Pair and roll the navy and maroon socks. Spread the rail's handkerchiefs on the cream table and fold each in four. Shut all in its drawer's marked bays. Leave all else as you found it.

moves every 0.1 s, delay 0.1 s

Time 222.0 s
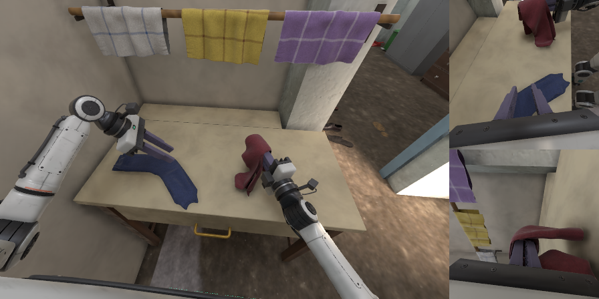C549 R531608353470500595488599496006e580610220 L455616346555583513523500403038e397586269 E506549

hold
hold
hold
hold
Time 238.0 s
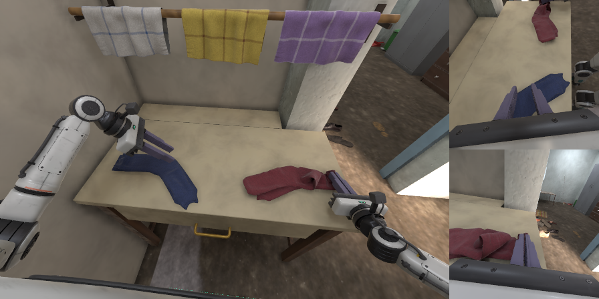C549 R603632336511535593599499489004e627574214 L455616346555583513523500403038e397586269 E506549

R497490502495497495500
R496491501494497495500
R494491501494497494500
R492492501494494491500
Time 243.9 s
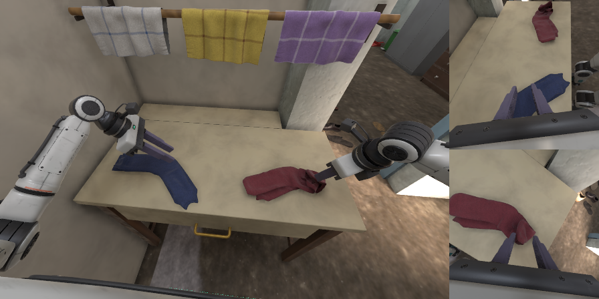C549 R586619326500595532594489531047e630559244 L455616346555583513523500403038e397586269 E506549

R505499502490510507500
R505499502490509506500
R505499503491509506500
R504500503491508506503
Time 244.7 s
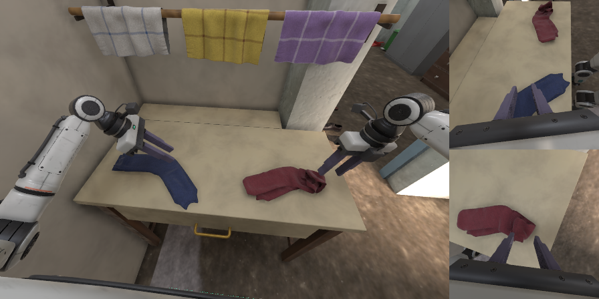C549 R590619328486599505599514504054e625560254 L455616346555583513523500403038e397586269 E506549

R502500503497503502500
hold
hold
hold
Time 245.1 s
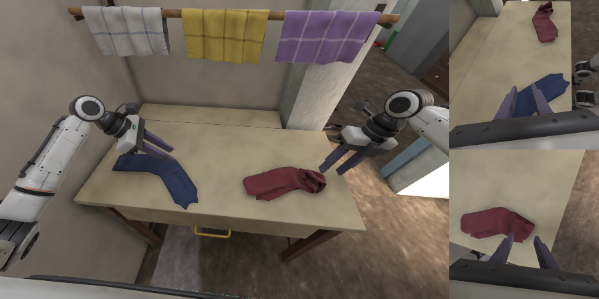C549 R591619329482598500598518498054e623560257 L455616346555583513523500403038e397586269 E506549

R500504500500501500500
R500508501500503500500
R500511502500504500500
R500513503500505500500
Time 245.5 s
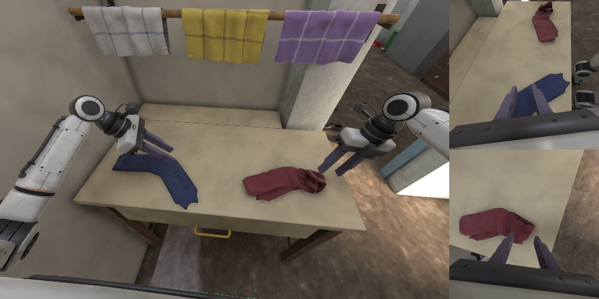C549 R591621330482598501598518495054e623561257 L455616346555583513523500403038e397586269 E506549

R499514503500506500500
R498514502500506500500
R497514502501506500500
R497515502501506500500
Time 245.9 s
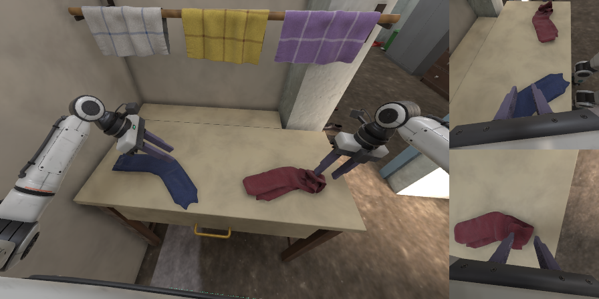C549 R590627331482598502597518486054e622563257 L455616346555583513523500403038e397586269 E506549

R497514502500505500500
R497512501500504500500
R497510501500503499500
R497508501
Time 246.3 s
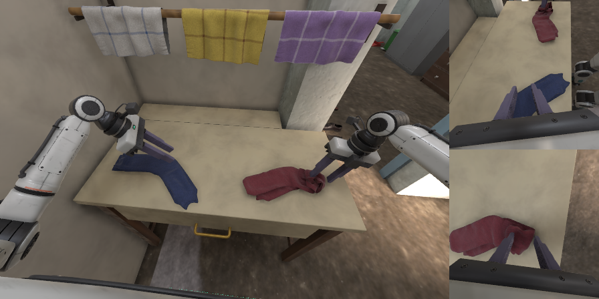C549 R589633331483598504596518479054e621565256 L455616346555583513523500403038e397586269 E506549

R497505501500500500500
hold
R500500500
hold
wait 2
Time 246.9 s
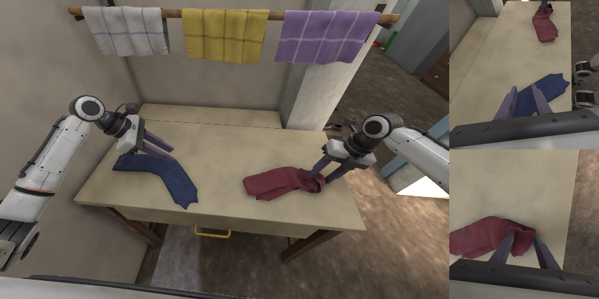C549 R588635332483598504596517479054e620566257 L455616346555583513523500403038e397586269 E506549

hold
R500501500
R500503500
R500504500
R500504500
R500504500
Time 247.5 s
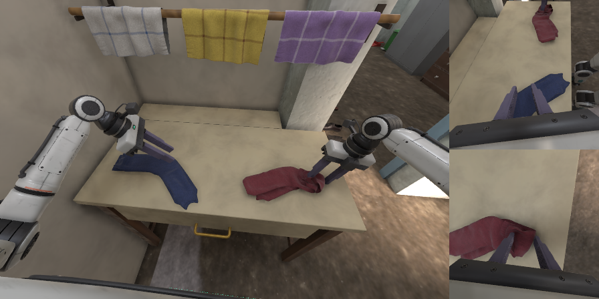C549 R588636332483598504596517479054e620567257 L455616346555583513523500403038e397586269 E506549

R500504500
R500504500
R500504500
hold
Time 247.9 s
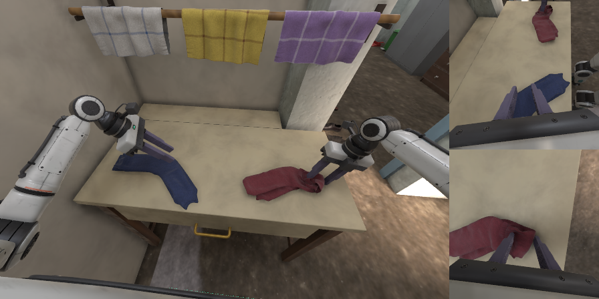C549 R588637332483598504596518479054e620567257 L455616346555583514523500403038e397586269 E506549

R500500500
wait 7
R500501500500500500490
R498501500500500500490
R496501501500500500490
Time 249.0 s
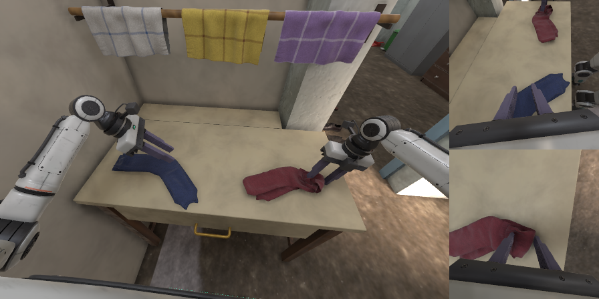C549 R588637332483598504596518479054e620567257 L455616346555583513523500403038e397586269 E506549

R495501501
R496501501500500499490
R495501501500500500490
R495501501500500500490
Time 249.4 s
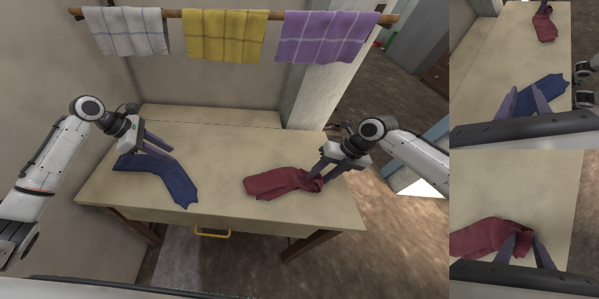C549 R586637332483598504596518479037e619568257 L455616346555583513523500403038e397586269 E506549

R495502501500500500490
R496502501500500500490
R497502500500500500490
R499503500499500499491
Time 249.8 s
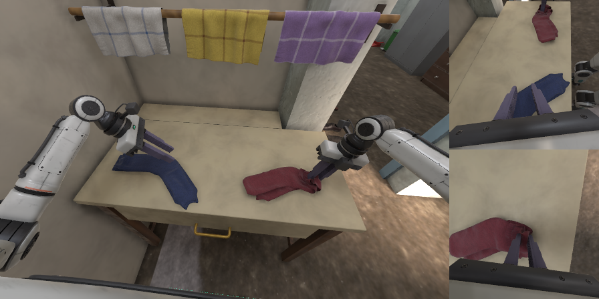C549 R584636333482598505596518479018e619568258 L455616346555583514523500403038e397586269 E506549

R500503500499500499492
R500503499500500500494
R501503499500500500495
R501504499499500500495
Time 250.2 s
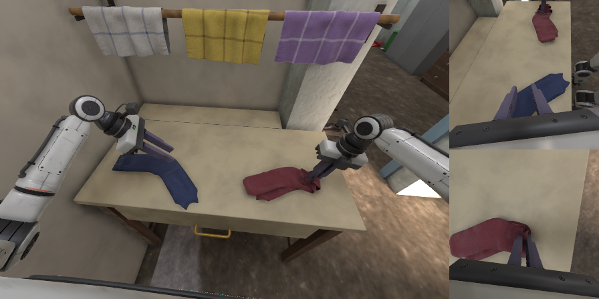C549 R584636333483598505596518479009e618568258 L455616346555583514523500403038e397586269 E506549

R500504499499500500495
R501504499500500499495
R501504499
hold
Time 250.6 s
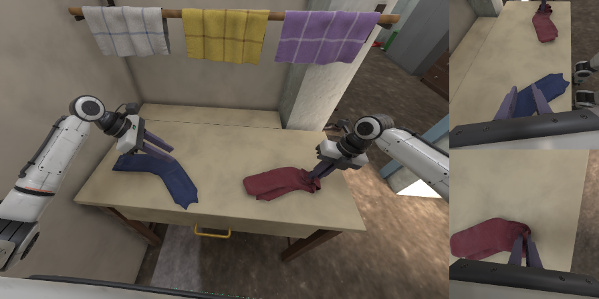C549 R584636333483598504596518479009e618568258 L455616346555583514523500403038e397586269 E506549

hold
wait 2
R500500500498499495500
R500497500497499491500
R499495500497499487500
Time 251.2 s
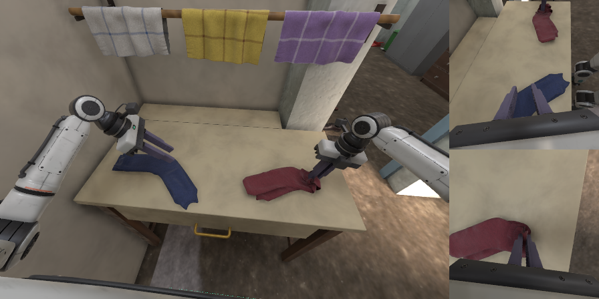C549 R584635333487599503597513479009e618568259 L455616346555583514523500403038e397586269 E506549

R497492500497498486500
R494490501497497486500
R491490502497496486500
R489491503498495487500
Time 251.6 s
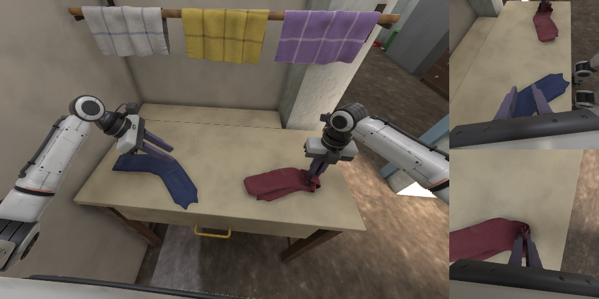C549 R582632333508600498598492483008e613566267 L455616346555583513523500403038e397586269 E506549

R487492502498495487500
R486495502498495486500
R485498502499495486500
R485502501499495487500
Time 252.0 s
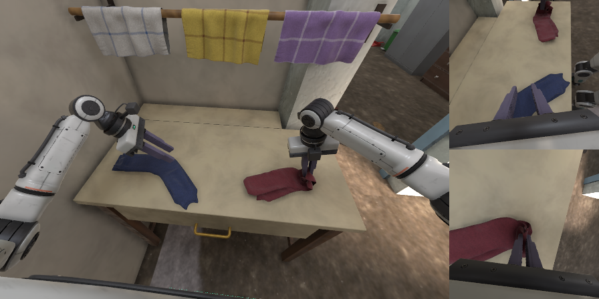C549 R576629334528596497595471491008e604565275 L455616346555583513523500403038e397586269 E506549

R486504501499494487500
R487505501499495487500
R489505500500496487500e476498513
R491506500500496489500e480494512
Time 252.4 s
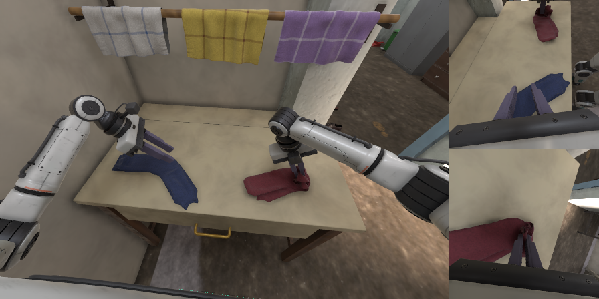C549 R570631334547588498588453498008e593566282 L455616346555583513523500403038e397586269 E506549

R493507500500497490500
R494509500500497491500
R495508500500497493500
R497505500500499496500
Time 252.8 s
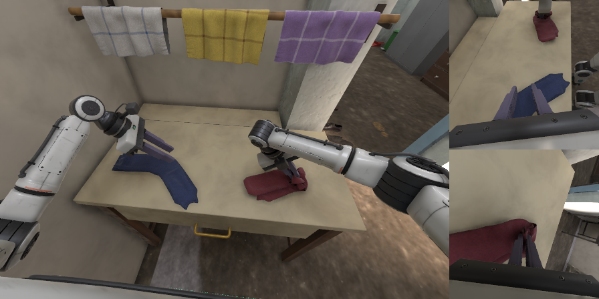C549 R567634334560580501580440502008e584565286 L455616346555583513523500403038e397586269 E506549

hold
hold
hold
R500500500
R501499500500499501512
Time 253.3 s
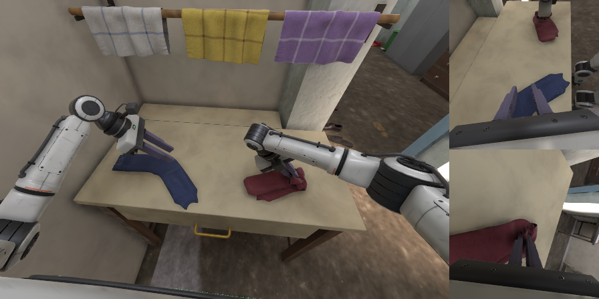C549 R567634334562578501578438502008e581566287 L455616346555583514523500403038e397586269 E506549

R502498500
R503498500500500501524
R503497500500500501500
R503496500500500501516e506493501
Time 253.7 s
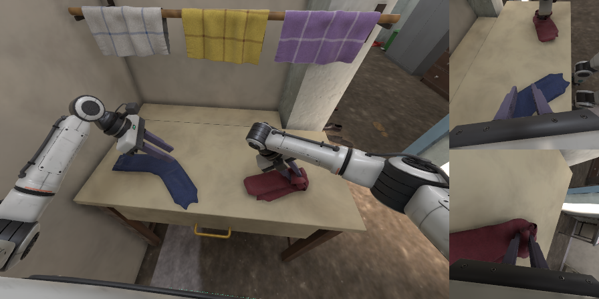C549 R567634334562579502579438502024e582565286 L455616346555583513523500403038e397586269 E506549

R503497500e505491502
Re504492502
R501499500
hold
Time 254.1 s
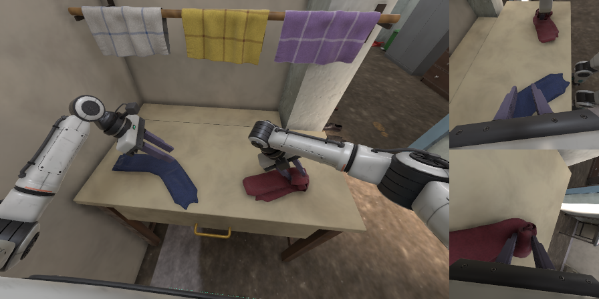C549 R569632334561579502579439503040e584563287 L455616346555583513523500403038e397586269 E506549

hold
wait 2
R496495500500500502500e501492503
R491490500500500503500e500485506
R488487500500500503500e500482506
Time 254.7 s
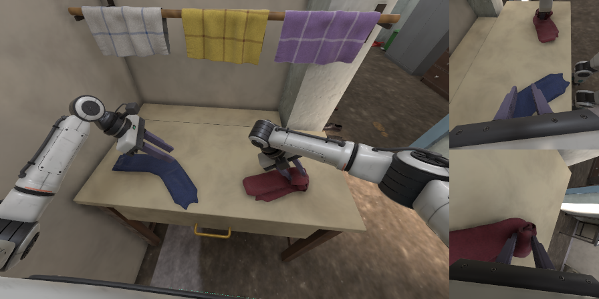C549 R568631334560580502580440503040e585561287 L455616346555583513523500403038e397586269 E506549

R487487500500500504500e499483506
R490487500500500505500e503484504
R493489499500500506503e507487501
R495492499499501511500
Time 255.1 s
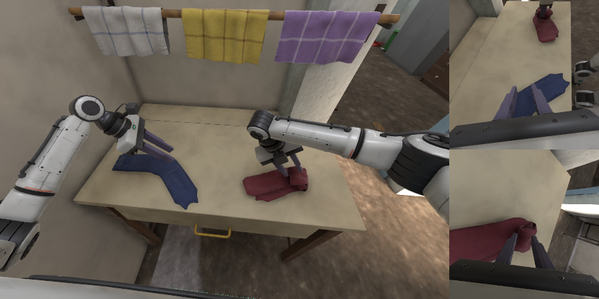C549 R563625334555583502583445503040e585554290 L455616346555583513523500403038e397586269 E506549

R497495500499501516507
R500497499500500518500
R502497498500500519503
R505497498499501519500
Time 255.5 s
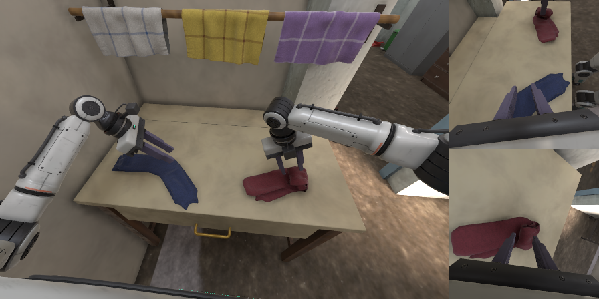C549 R562623334536593501593463502047e595551286 L455616346555583513523500403038e397586269 E506549

R508498497499501518503
R511499496499500517500
R514499496499500517500
R516499496499500516500
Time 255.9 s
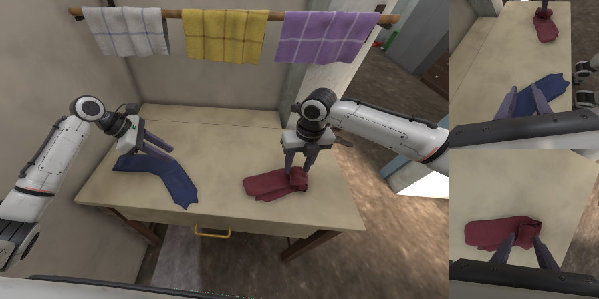C549 R565622333509600500600491502052e609552277 L455616346555583513523500403038e397586269 E506549

R516498497500501514504
R515499497500501512500
R514499497500500510500
R509500498
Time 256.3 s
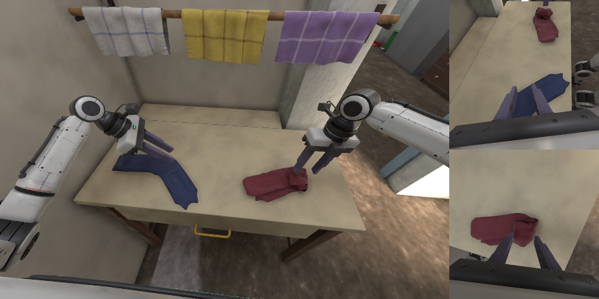C549 R572621331487599500599513501056e619553267 L455616346555583513523500403038e397586269 E506549

R503500500500500501500
hold
hold
R500505500500501500500
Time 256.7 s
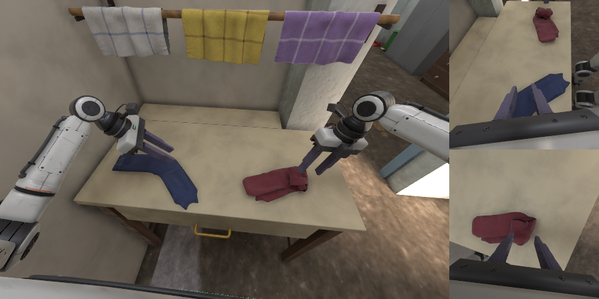C549 R574621331483598500598517501056e621553264 L455616346555583513523500403038e397586269 E506549

R500509501500502500500
R500512502499503500500
R500514503500503500500
R500515502500503500500
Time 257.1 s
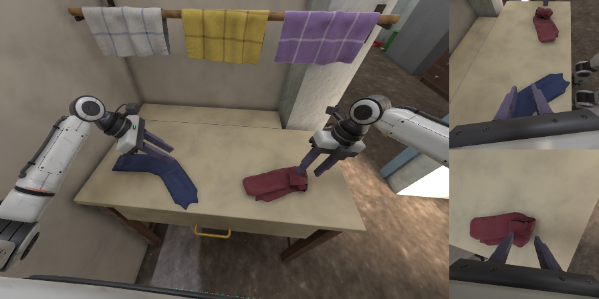C549 R574625331482598500598518498056e620554264 L455616346555583513523500403038e397586269 E506549

R500515501500503500497
R499514501500503500500
R499513501500503500500
R498512500
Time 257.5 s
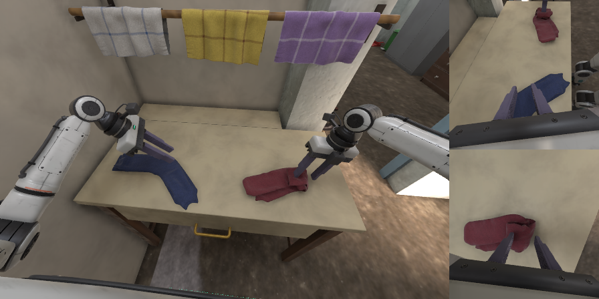C549 R574631332482598501598518494056e619557264 L455616346555583513523500403038e397586269 E506549

R496509500
R497505501
hold
hold
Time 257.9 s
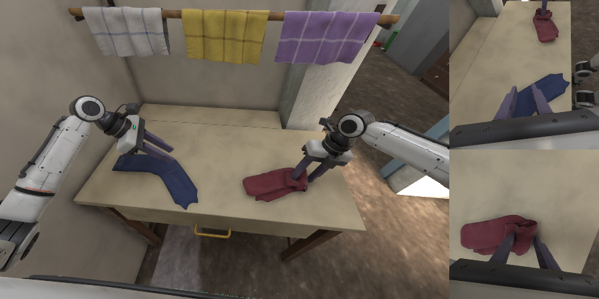C549 R573635332482598501598518493053e618559265 L455616346555583513523500403038e397586269 E506549

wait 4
R500502500
R500503500
R500504500
R500504500
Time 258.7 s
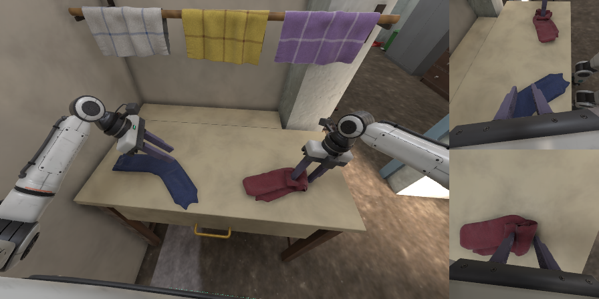C549 R573635332482598501598518493053e618559265 L455616346555583513523500403038e397586269 E506549

R500504500
R500505500
R500505500
R500500500
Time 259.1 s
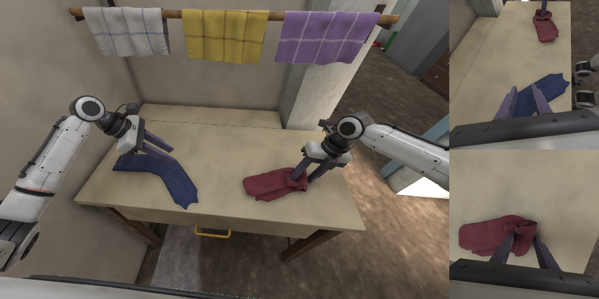C549 R573637332482598501598518493053e618560265 L455616346555583514523500403038e397586269 E506549

hold
hold
hold
hold
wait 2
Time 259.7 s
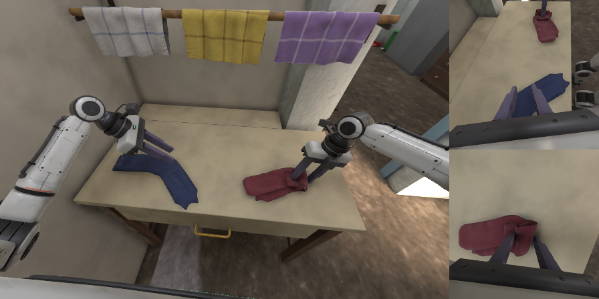C549 R573636332482598501598518493053e618559265 L455616346555583513523500403038e397586269 E506549

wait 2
R500502500500500500487
R498502500
R496501500500500499474
R495501500
R497503500500500499490
R496503500500500500490
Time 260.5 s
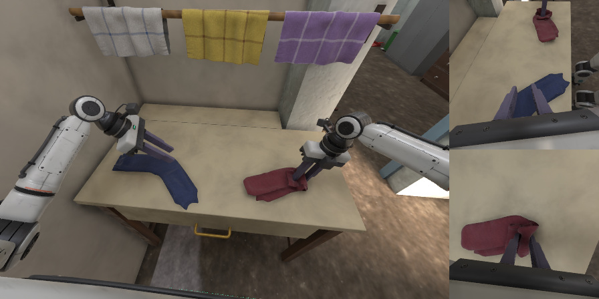C549 R571636332482598501598518493028e617560265 L455616346555583514523500403038e397586269 E506549

R496503500499500500490
R495503500499500500490
R495504500500500499493
R497504500500500499494
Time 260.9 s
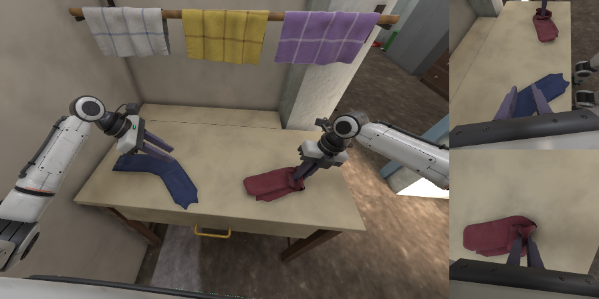C549 R570636333482598501598518492013e617560266 L455616346555583514523500403038e397586269 E506549

R498504500500500500495
R499504499499500500495
R499504499499500500495
hold
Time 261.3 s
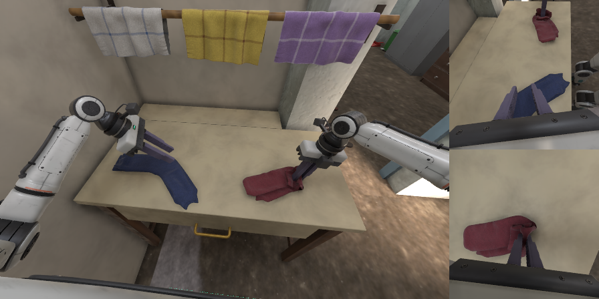C549 R569636333483598501598517493010e616560267 L455616346555583514523500403038e397586269 E506549

hold
hold
R499501499500500496500
R499499499500499491500
R498497500499498487500
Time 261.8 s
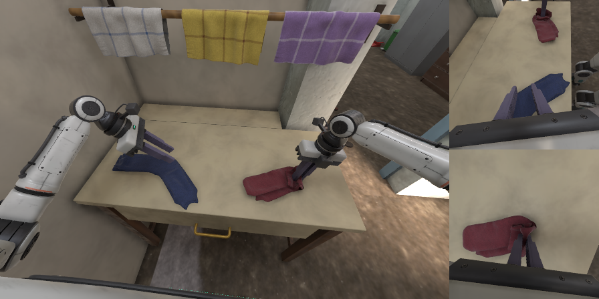C549 R569635333486599501599514493010e616560267 L455616346555583514523500403038e397586269 E506549

R496494500498498486500
R494493500499496486500
R492492500500495486500
R490491500500494486500
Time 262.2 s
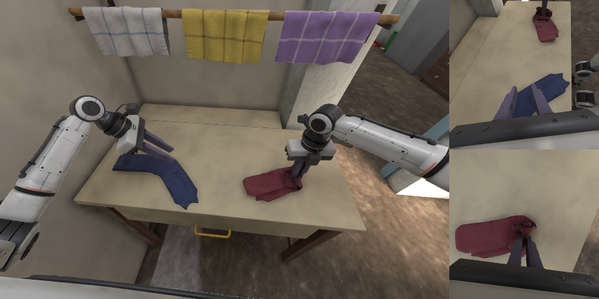C549 R567633332507600500600493498010e610558274 L455616346555583513523500403038e397586269 E506549

R487491500500493486500
R486494500501493487500
R486498499502493487500
R486500499502492487500
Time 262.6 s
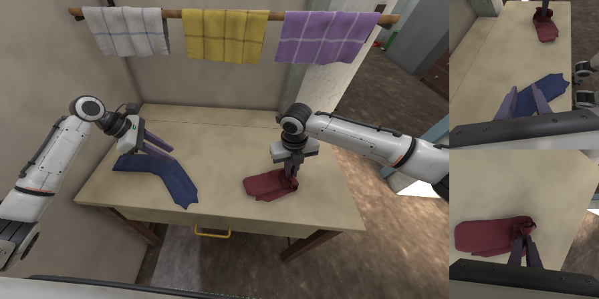C549 R561630332527596502596473508010e601556281 L455616346555583513523500403038e397586269 E506549

R486502498501492487500
R488504498501493488500
R489506498502494489500
R491507498502495490500
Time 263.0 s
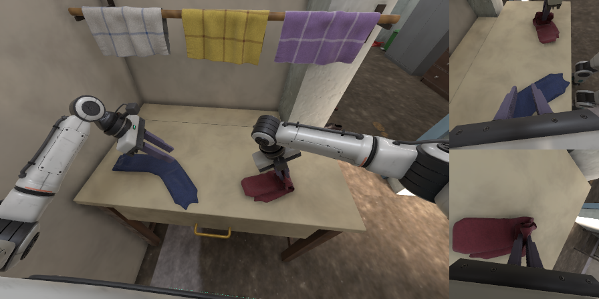C549 R555631332544589509588455517010e590557287 L455616346555583513523500403038e397586269 E506549

R493508498502496491500
R494509498502496493500
R496508498501497495500
R497505499501498497500
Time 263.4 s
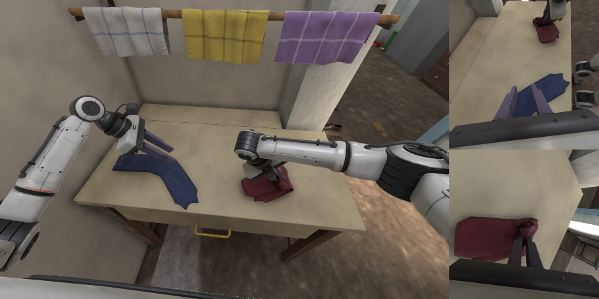C549 R552634331554583514580444521010e582559289 L455616346555583514523500403038e397586269 E506549

hold
hold
hold
R499503500
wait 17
R499503500499500501507
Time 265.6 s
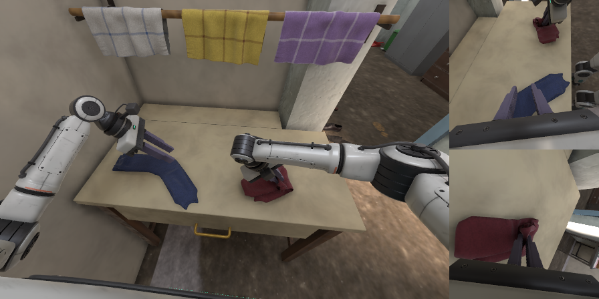C549 R552634331556581516578441521010e580560290 L455616346555583514523500403038e397586269 E506549

R500502500
R501501500499499502510
R502500500
R503498501499500502512
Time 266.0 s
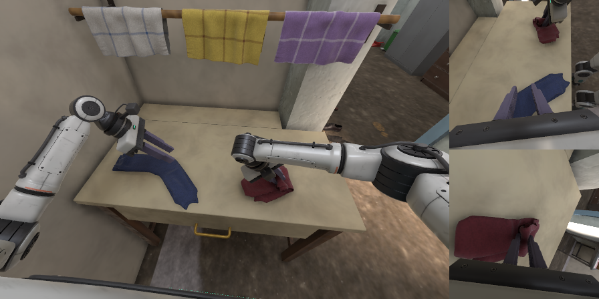C549 R552634331556582515579442522020e580559289 L455616346555583513523500403038e397586269 E506549

R503498501
R503498501500500501508
R503497501
R502498501
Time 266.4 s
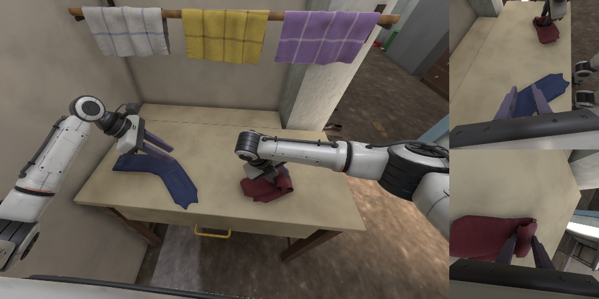C549 R554633331554583515580444522040e582559289 L455616346555583513523500403038e397586269 E506549

hold
hold
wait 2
R496495499499500501500
R492490498499500502500
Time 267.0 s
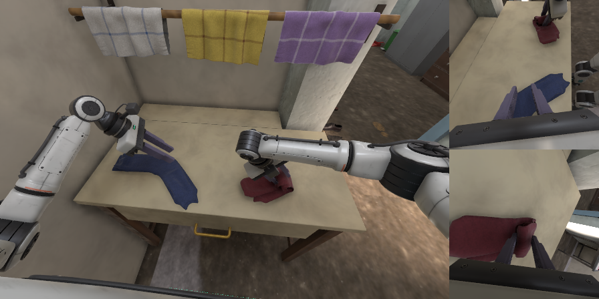C549 R554632331554583515580444522040e583558289 L455616346555583513523500403038e397586269 E506549

R489486497499500503500e500486504
R489485497499500504500e501481505
R491486497499500504500e503485503
R493489497499501505503
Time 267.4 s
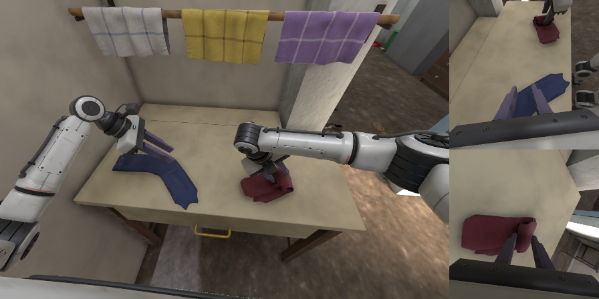C549 R550627330550585514582448523040e583553291 L455616346555583513523500403038e397586269 E506549

R495492498498502509500
R498495499497503513506
R500497500496503516500
R502498499496503517509
